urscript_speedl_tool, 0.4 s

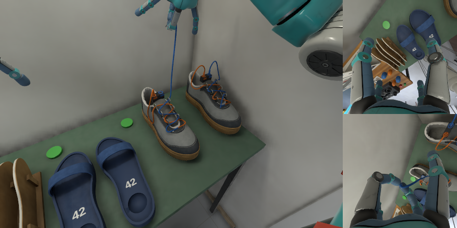R -5 133 486, -31 84 45, -5 46 -88, 1, tips 0 -7 111, 76 0 122, 0 8 111, -83 0 119. L -308 151 193, 0 100 0, 81 0 59, 126, tips 0 73 123, 73 0 123, 0 -73 123, -73 0 123. Base. Head -36 44. Camera 463, 0 70 71, 100 0 0

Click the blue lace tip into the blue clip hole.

speedl(in_tool([0.045, 0.067, 0.070, -0.36, 0.31, -0.45]), a=5) # right
rq_move(255) # right
set_thumb([0.000, 0.000, 0.000]) # right
set_index([0.000, 0.000, 0.000]) # right
set_middle([0.000, 0.000, 0.000]) # right
set_ring([0.000, 0.000, 0.000]) # right
speedl(in_tool([0.000, 0.000, 0.000, 0.00, 0.00, 0.00]), a=5) # left
rq_move(0) # left
set_thumb([0.000, 0.000, 0.000]) # left
set_index([0.000, 0.000, 0.000]) # left
set_middle([0.000, 0.000, 0.000]) # left
set_ring([0.000, 0.000, 0.000]) # left
set_base([0.000, 0.000, 0.000])
set_head([0.00, 0.00])
